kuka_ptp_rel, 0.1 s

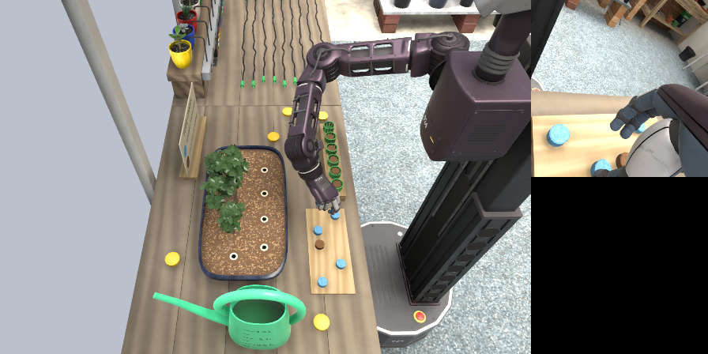R joints 79 17 -104 92 115 -57 -72, 366 70 105, -1 -1 -100, -71 71 0, 40, tips 13 13 104, 20 65 105, 5 66 105, -8 34 55, -18 33 50. Torso joints 721. Base. Camera 533 683 1060, 0 -60 -80, -100 1 -1

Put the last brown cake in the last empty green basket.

PTP_REL {A1 -1.10, A2 -3.60, A3 -0.11, A4 -4.34, A5 0.28, A6 0.03, A7 -0.79}
GRIP(39.7)
